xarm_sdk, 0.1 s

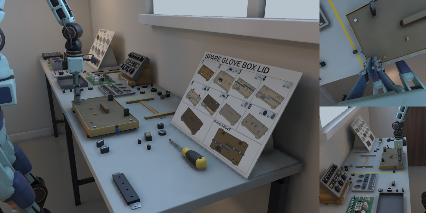R 333 46 57, -3 5 -100, -11 -99 -5, 8. Base. Camera 143 -1171 422, 41 85 -33, 90 -44 -1
arm.set_servo_cartesian([333.2, 46.2, 57.0, -177.2, 2.2, -6.3])
arm.set_gripper_position(46)
base.move(0.0, 0.0, 0.0)

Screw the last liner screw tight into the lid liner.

arm.set_servo_cartesian([332.9, 45.2, 56.0, -178.7, 3.6, -35.4])
arm.set_gripper_position(32)
base.move(0.2, -0.2, 0.0)
